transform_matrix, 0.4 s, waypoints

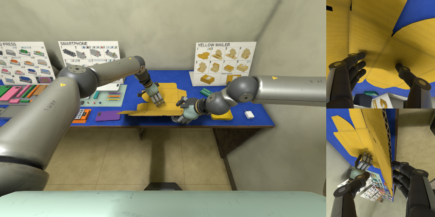R 487 -75 160, 44 46 -78, -89 10 -44, 50, tips 0 -35 145, 23 33 146, 0 33 146, -23 33 147. L 690 33 26, 4 -37 -93, 94 33 -9, 70, tips 0 45 145, 23 -43 147, 0 -43 147, -23 -43 147. Base. Head 0 52. Camera 130 -2 642, 61 0 -79, 0 -100 0
right matrix: 0.123 -0.891 0.437 0.487 -0.884 0.101 0.456 -0.075 -0.451 -0.442 -0.775 0.160; gripper: 0.050; thumb: 0.000 -0.035 0.145; index: 0.023 0.033 0.146; middle: 0.000 0.033 0.146; ring: -0.023 0.033 0.147
left matrix: -0.334 0.942 0.040 0.690 0.871 0.325 -0.368 0.033 -0.359 -0.088 -0.929 0.026; gripper: 0.070; thumb: 0.000 0.045 0.145; index: 0.023 -0.043 0.147; middle: 0.000 -0.043 0.147; ring: -0.023 -0.043 0.147
base: 0.000 0.000 0.000
head: 0.001 0.907

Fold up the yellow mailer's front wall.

right matrix: 0.125 -0.888 0.443 0.484 -0.883 0.105 0.458 -0.074 -0.453 -0.448 -0.770 0.158
left matrix: -0.334 0.942 0.046 0.691 0.871 0.327 -0.367 0.033 -0.360 -0.083 -0.929 0.024; gripper: 0.071; index: 0.023 -0.042 0.147
